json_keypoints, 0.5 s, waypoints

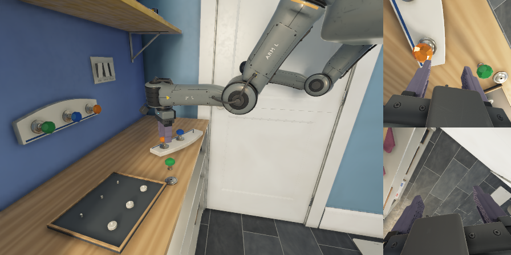R 543 -155 158, 0 0 -100, 0 -100 0, 94. L 478 399 94, 1 0 -100, -100 9 -1, 59. Base. Camera -170 708 405, 77 -53 -35, -56 -83 2
{"right": {"points": [542.6, -155.4, 278.2, 542.6, -98.4, 158.2, 542.6, -212.4, 158.2]}, "left": {"points": [477.5, 398.7, 213.5, 439.1, 402.2, 93.3, 517.5, 395.0, 93.8]}, "base": [0.0, 0.0, 0.000]}

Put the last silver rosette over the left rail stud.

{"right": {"points": [542.4, -155.0, 278.0, 542.4, -98.1, 158.0, 542.4, -212.1, 158.0]}, "left": {"points": [310.7, 460.9, 168.9, 274.4, 446.8, 48.8, 348.0, 474.9, 49.1]}}
